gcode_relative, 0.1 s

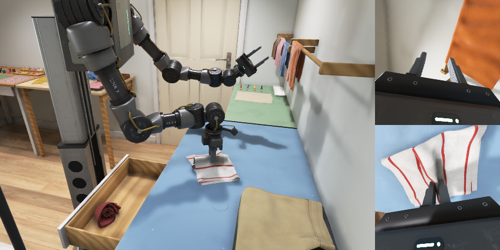R 476 -138 848, 0 0 -100, 15 -99 0, 9. L 749 191 1233, 66 -35 66, 64 -20 -75, 51. Base. Camera 337 -1000 1410, 4 91 -42, 100 -4 0

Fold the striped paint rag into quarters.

T1 G91 G1 X-0.1 Y0.1 Z2.0 A0.0 B0.0 C0.0 S5.5
